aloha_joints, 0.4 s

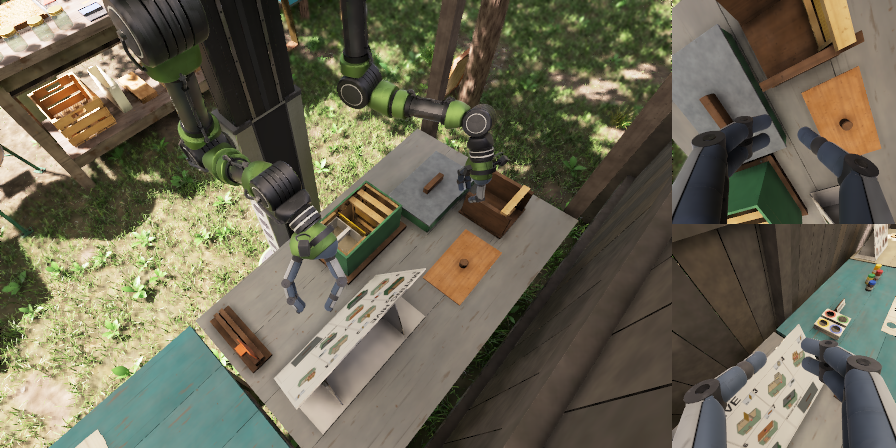R joints -1 -20 138 0 -54 114, 491 -295 406, 58 -58 -58, -70 -71 0, 37, tips 0 -28 145, 12 27 147, -12 27 147. L joints 18 -5 102 27 -72 131, 467 299 173, -5 3 -100, 88 -48 -6, 29, tips 0 24 145, 12 -22 146, -12 -22 146. Torso joints 831. Base. Camera 740 -409 1090, -43 32 -84, 68 73 -6
[0.306, -0.080, 1.774, 0.469, -1.253, 2.292, 0.23, 0.000, 0.024, 0.145, 0.012, -0.022, 0.146, -0.012, -0.022, 0.146, -0.016, -0.342, 2.401, 0.002, -0.943, 1.994, 0.30, 0.000, -0.028, 0.145, 0.012, 0.027, 0.147, -0.012, 0.027, 0.147, 0.831, 0.000, 0.000, 0.000]

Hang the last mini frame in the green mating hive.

[0.399, 0.111, 1.538, 0.364, -1.105, 2.510, 0.23, 0.000, 0.024, 0.145, 0.012, -0.022, 0.146, -0.012, -0.023, 0.146, -0.017, -0.343, 2.402, 0.001, -0.943, 1.995, 0.30, 0.000, -0.028, 0.145, 0.012, 0.027, 0.147, -0.012, 0.027, 0.147, 0.831, 0.000, 0.000, 0.000]
